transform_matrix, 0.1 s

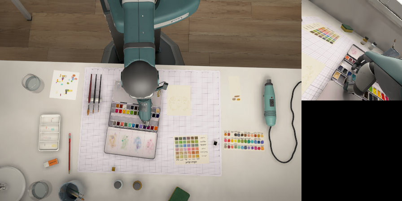R 407 -72 764, 7 13 -99, 89 -45 0, 12, tips 17 28 107, 18 66 108, 7 44 72. Camera 573 -121 2021, -18 6 -98, 29 96 0
matrix: 0.446 0.892 0.070 0.407 0.882 -0.451 0.134 -0.072 0.151 0.002 -0.988 0.764; gripper: 0.012; thumb: 0.017 0.028 0.107; index: 0.018 0.066 0.108; middle: 0.007 0.044 0.072

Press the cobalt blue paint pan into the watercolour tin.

matrix: 0.448 0.891 0.070 0.407 0.882 -0.453 0.131 -0.072 0.149 0.003 -0.989 0.765; middle: 0.007 0.044 0.074
